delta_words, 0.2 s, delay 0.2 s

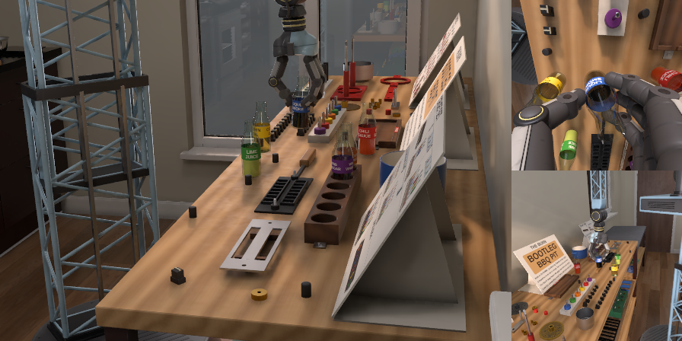R 100 402 1920, 5 100 -1, 96 -5 -26, 38, tips 0 -26 174, 30 19 175, 0 36 179, -30 20 175. Base. Camera 546, -1 30 96, 100 3 0

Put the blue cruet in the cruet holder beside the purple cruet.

R right 15 up 45 near 107 cw 2 tipright 1 close 15t500515495i500498500m500477494r500498500
